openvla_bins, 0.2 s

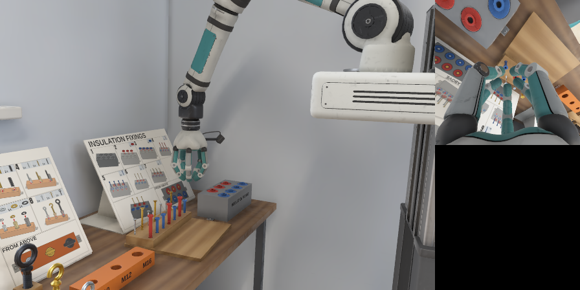R -87 99 1158, -2 99 16, -61 11 -78, 24, tips 0 -21 146, 19 -7 146, 11 16 146, -12 16 145, -19 -6 146. Base. Camera 432, 3 -99 -15

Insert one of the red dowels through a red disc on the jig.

111 127 109 128 129 130 43 128 128 128 128 128 128 128 128 128 128 128 128 128 128 128 128 128 128
